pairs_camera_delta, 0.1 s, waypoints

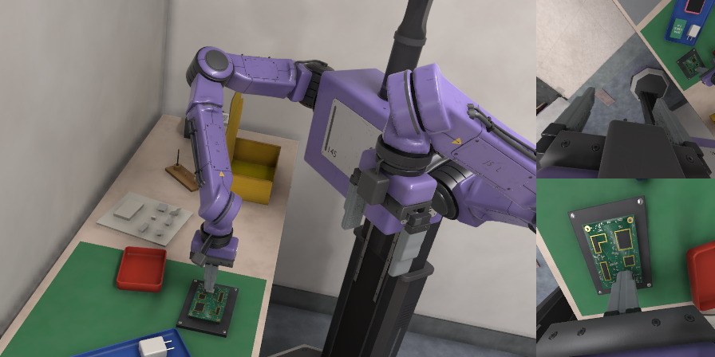R -131 233 1274, -15 84 52, -98 -20 3, 0. L 145 86 771, -15 84 51, -49 -52 70, 94. Base. Camera 918, 15 -85 -51

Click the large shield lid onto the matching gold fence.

R: position x=-19 y=-40 z=+8 rotation rx=-0.2 ry=+0.6 rz=+0.4 grip=+31 | L: position x=+2 y=-1 z=+1 rotation rx=-0.1 ry=-0.1 rz=+0.1 | base forward=+0 left=+0 turn_left=-0.1
